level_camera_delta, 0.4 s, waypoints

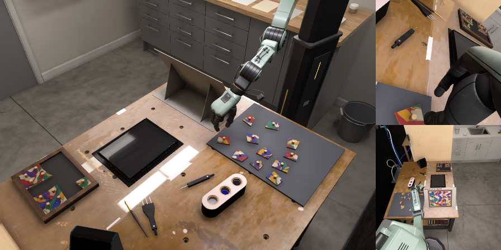R 152 922 951, 0 100 1, -88 1 -48, 17, tips 20 31 149, 21 81 151, 8 53 89, -13 48 80. Base. Camera 1027, 0 69 72, 100 0 0

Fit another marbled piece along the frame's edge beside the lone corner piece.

R510540502499497500501t500500500i500500500m500500500r500500500 B500500500
